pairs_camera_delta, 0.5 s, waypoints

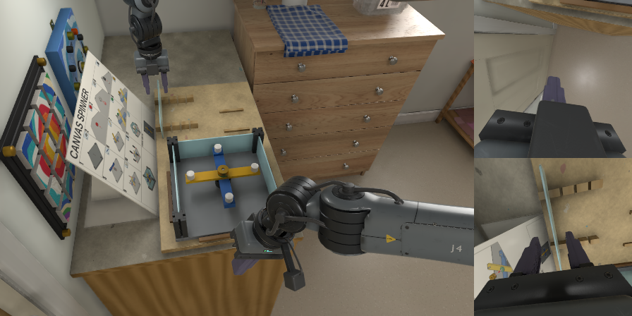R -255 -222 1041, -4 66 75, 98 -11 16, 44. L 4 207 630, -40 66 64, 89 14 43, 0. Base. Camera 1572, 4 -67 -74

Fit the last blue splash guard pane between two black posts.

R: position x=+0 y=+4 z=+4 rotation rx=-0.2 ry=+0.0 rz=-0.3 grip=-20 | L: position x=+0 y=+0 z=+0 | base forward=+0 left=+0 turn_left=+0.0
